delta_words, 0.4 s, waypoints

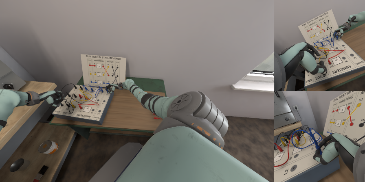R -223 599 502, -67 46 -58, -67 -4 75, 1, tips 16 29 90, 16 47 92, 5 37 53. L -403 460 299, 38 93 1, 4 0 -100, 11, tips 14 -22 90, 14 -57 92, 6 -36 62. Base. Head -46 46. Camera 699, 4 75 66, 100 -5 0

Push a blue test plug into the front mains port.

R down 5 tipaway 0 close 1t502518490i503482487m500500501 L right 0 close 1t500500500i500500500m500500500 B500500500 E500500
